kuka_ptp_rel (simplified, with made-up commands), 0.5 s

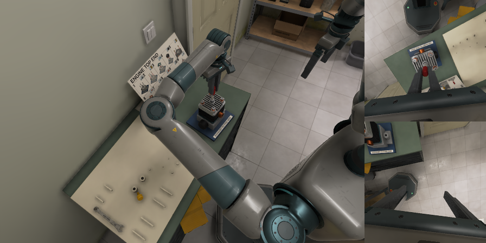R joints 159 -16 130 133 35 51 109, 354 -401 327, 0 0 -100, 0 -100 0, 128. L joints 99 11 -84 90 -81 98 -98, 582 -33 261, 0 0 -100, -2 100 0, 18. Torso joints 742. Base. Camera 168 412 988, 44 -27 -86, -62 -78 -6

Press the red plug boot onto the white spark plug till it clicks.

L: PTP_REL {A1 -0.77, A2 0.16, A3 -0.44, A4 0.58, A5 -0.71, A6 -0.62, A7 0.25}
L: GRIP(0.0)
